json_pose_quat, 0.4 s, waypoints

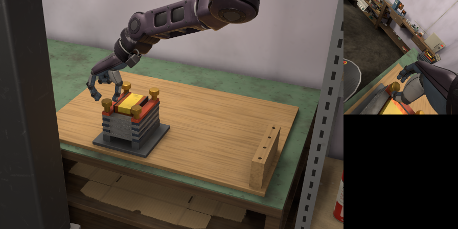R 347 -32 145, 0 0 -100, -1 100 0, 29, tips 13 19 104, 20 61 105, 5 61 105, -8 34 55, -18 33 50. Base. Camera -607 -414 700, 84 19 -51, 23 -97 1
{"arm": {"position": [0.347, -0.032, 0.145], "rotation": [0.001, 0.004, -1.000, 0.001], "gripper": 0.029, "thumb": [0.013, 0.019, 0.104], "index": [0.020, 0.061, 0.105], "middle": [0.005, 0.061, 0.105], "ring": [-0.008, 0.034, 0.055], "little": [-0.018, 0.033, 0.050]}, "base": [0.000, 0.000, 0.000]}

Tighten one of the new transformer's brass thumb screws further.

{"arm": {"position": [0.346, -0.031, 0.132], "gripper": 0.032, "thumb": [0.013, 0.017, 0.105], "index": [0.020, 0.061, 0.106], "ring": [-0.008, 0.034, 0.056], "little": [-0.018, 0.033, 0.051]}}
